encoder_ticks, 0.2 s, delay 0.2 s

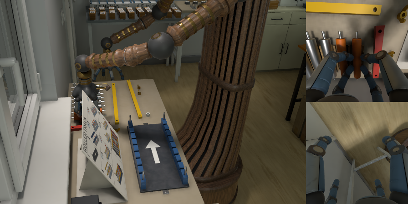R joints 102 46 -112 78 47 -66 -96, 418 -621 656, 0 0 -100, 0 100 0, 195, tips 0 -110 179, 109 0 179, 0 109 179, -109 0 179. L joints 12 65 -100 61 72 -70 -6, 740 -6 821, 0 0 -100, -49 87 0, 36, tips 0 28 177, 28 0 176, 0 -27 176, -28 0 177. Torso joints 480. Base. Camera 1090 1406 1753, -39 -76 -51, -90 44 3
3205,2573,775,2931,2585,1301,961,195,0,-110,179,109,0,179,0,109,179,-109,0,179,2187,2785,912,2742,2863,1255,1977,36,0,28,177,28,0,176,0,-27,176,-28,0,177,480,0,0,2048

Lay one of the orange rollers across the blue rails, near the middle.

3204,2573,776,2930,2585,1301,961,195,0,-110,179,109,0,179,0,109,179,-109,0,179,2180,2775,913,2724,2859,1263,1968,47,0,33,179,33,0,180,0,-34,180,-34,0,180,479,0,0,2048
